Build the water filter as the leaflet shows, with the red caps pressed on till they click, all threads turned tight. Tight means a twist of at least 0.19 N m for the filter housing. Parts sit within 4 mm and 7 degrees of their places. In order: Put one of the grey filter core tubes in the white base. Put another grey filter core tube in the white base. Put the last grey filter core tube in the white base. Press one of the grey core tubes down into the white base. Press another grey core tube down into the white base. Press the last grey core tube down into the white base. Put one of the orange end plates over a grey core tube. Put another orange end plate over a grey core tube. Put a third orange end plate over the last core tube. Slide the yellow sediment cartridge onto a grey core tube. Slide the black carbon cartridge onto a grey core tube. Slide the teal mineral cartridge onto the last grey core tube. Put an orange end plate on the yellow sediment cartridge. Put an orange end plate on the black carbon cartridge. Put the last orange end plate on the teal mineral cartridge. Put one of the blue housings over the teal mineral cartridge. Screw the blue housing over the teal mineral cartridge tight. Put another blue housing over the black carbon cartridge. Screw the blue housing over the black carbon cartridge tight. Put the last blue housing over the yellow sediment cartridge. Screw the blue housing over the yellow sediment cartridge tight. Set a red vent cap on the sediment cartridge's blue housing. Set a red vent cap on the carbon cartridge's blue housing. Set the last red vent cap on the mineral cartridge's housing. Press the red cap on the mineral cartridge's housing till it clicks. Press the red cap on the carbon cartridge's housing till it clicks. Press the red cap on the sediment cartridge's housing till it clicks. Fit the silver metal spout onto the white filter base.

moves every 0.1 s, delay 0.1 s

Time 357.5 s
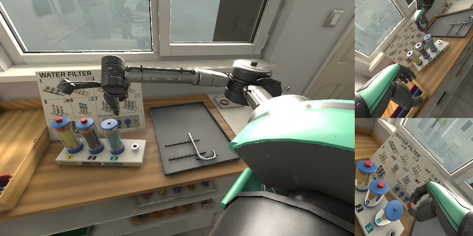C540 R446582354495599510456488589013t514533624i524561625m507561625r490543556l478542551e545545339 L388573280501600499484499401050t515486624i521421625m504421625r488420622l473418609e391515175 E455537

R490508483500495500500
R497511493
hold
Rt502507498
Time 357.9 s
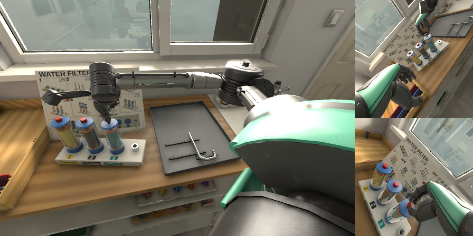C540 R442585347494599510451488586013t514533624i524561625m507561625r490543556l478542551e541545339 L388573280501600499484499401050t515486624i521421625m504421625r488420622l473418609e391515175 E455537

hold
hold
R500500500501499499500
R500500500502499499500
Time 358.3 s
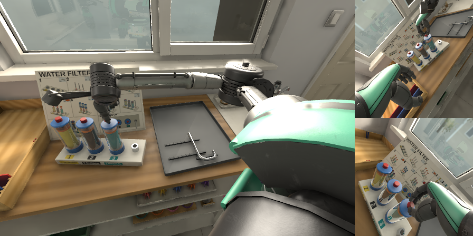C540 R442585347494599510451488586013t515533624i524561625m507561625r490543556l478542551e541545339 L388573280501600499484499401050t515486624i521421625m504421625r488420622l473418609e391515175 E455537

R500500500502500498500
R500500499502500498500
R500499499503500497500
R500499500
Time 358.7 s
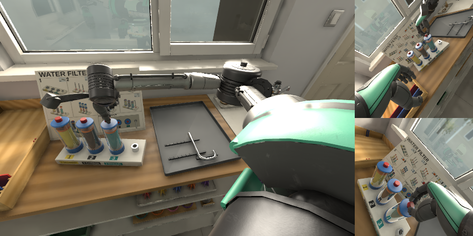C540 R442585347497599513450487585013t515533624i524561625m507561625r490543556l478542551e540545339 L388573280501600499484499401050t515486624i521421625m504421625r488420622l473418609e391515175 E455537

R499500500502500498500
R500501500502500498500
R500500499503500497500
hold
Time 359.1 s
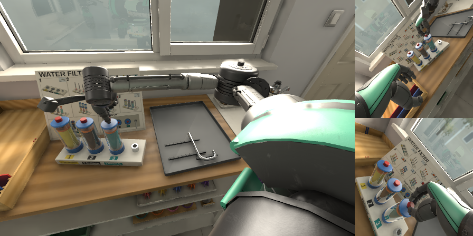C540 R442585347500599516449486585013t515533624i524561625m507561625r490543556l478542551e538545339 L388573280501600499484499401050t515486624i521421625m504421625r488420622l473418609e391515175 E455537

R499500499502500498500
R500500500503501498500
R500500499503500497500
R499500499502500497500
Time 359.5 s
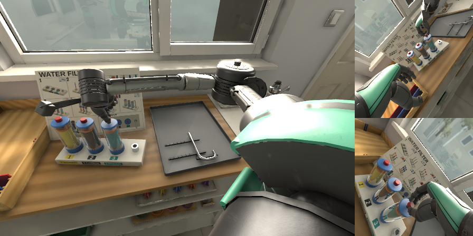C540 R442585347503598520450484585013t515533624i524561625m507561625r490543556l478542551e536545339 L388573280501600499484499401050t515486624i521421625m504421625r488420622l473418609e391515175 E455537

R499500499502500498500
R500500500502500498500
R500500499503500498500
R500499499503500498500
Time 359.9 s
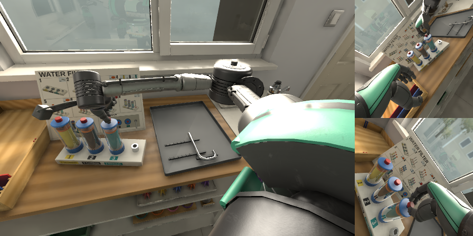C540 R442585347507597523449484584013t515533624i524561625m507561625r490543556l478542551e534545339 L388573280501600499484499401050t515486624i521421625m504421625r488420622l473418609e391515175 E455537

R499499499502500498500
R499500500502500497500
R500500500502500497500
R500500500502500498500
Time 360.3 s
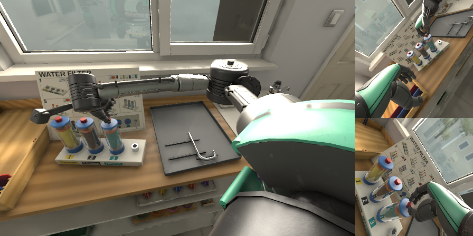C540 R441585347510596526448483584013t515533624i524561625m507561625r490543556l478542551e532545339 L388573280501600499484499401050t515486624i521421625m504421625r488420622l473418609e391515175 E455537

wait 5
R500500499
hold
hold
R501500500
hold
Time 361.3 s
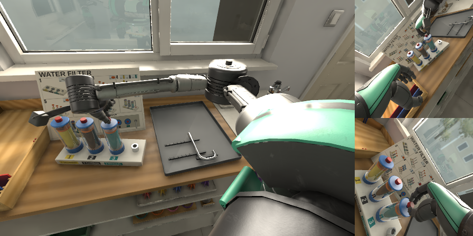C540 R441585347511596527448482584013t515533624i524561625m507561625r490543556l478542551e531545339 L388573280501600499484499401050t515486624i521421625m504421625r488420622l473418609e391515175 E455537

hold
R500502499
R500504499501500500500
R500505499
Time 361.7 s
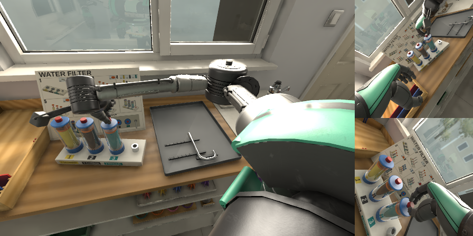C540 R442586347511596527448482584013t515533624i524561625m507561625r490543556l478542551e531545339 L388573280501600499484499401050t515486624i521421625m504421625r488420622l473418609e391515175 E455537

R500505500
hold
hold
Rt501509498m499496498
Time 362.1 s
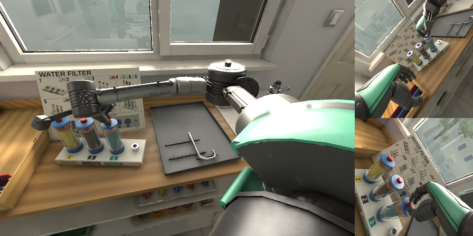C540 R441587347511595528448481583013t515533624i524561625m507561625r490543556l478542551e531546339 L388573280501600499484499401050t515486624i521421625m504421625r488420622l473418609e391515175 E455537

Rt502510497i499495499
Rt501508498i499496499
Rt500502500i500499500m500499500
Rt500499500i500501500m501501500
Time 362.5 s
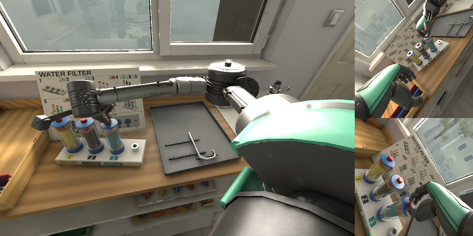C540 R441587347511595528448481583012t515534624i524561625m506561625r490543556l478542551e531546339 L388573280501600499484499401050t515486624i521421625m504421625r488420622l473418609e391515175 E455537

Rt500498500m501502500
Rt500498500i500502500m501502500
Rt500497500i500502500m500502500
Rt500495500i500505500m500504500
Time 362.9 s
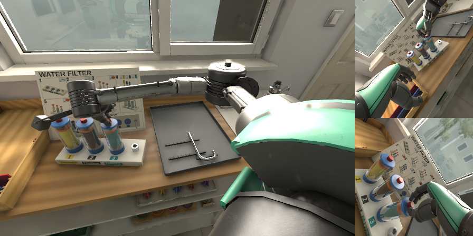C540 R441587347511595528448481583016t515532624i524563626m507563625r490543556l478542551e531546339 L388573280501600499484499401050t515486624i521421625m504421625r488420622l473418609e391515175 E455537

Rt500494500i500503500
Rt500494500
Rt501494501
Rt501495501
R500499500
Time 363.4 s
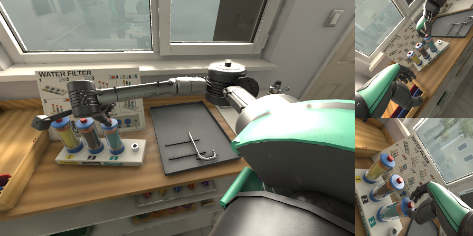C540 R441587347511595528448481583024t514528624i524566626m507567625r490543556l478542551e531546339 L388573280501600499484499401050t515486624i521421625m504421625r488420622l473418609e391515175 E455537

hold
R500499500t501496501
R500497500
R500491500
R501486500500500502500t501500500r500499501l500499501e503492501
